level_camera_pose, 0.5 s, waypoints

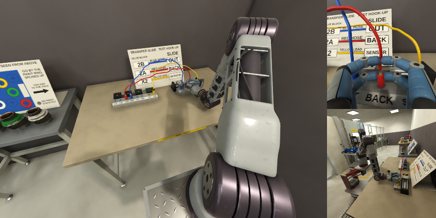R 190 454 734, -44 -1 90, 90 3 44, 0, tips 19 -9 129, 18 6 129, -18 11 128, -18 -14 129. Base. Head -17 46. Camera 532, 0 72 70, 100 0 0
R548614434456499590590503544000t500500500i500500500m500500500r500500500 B500500500 E500500

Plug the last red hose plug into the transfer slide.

R548614433456499590590503544028t500487502i500515502m500511503r500493502
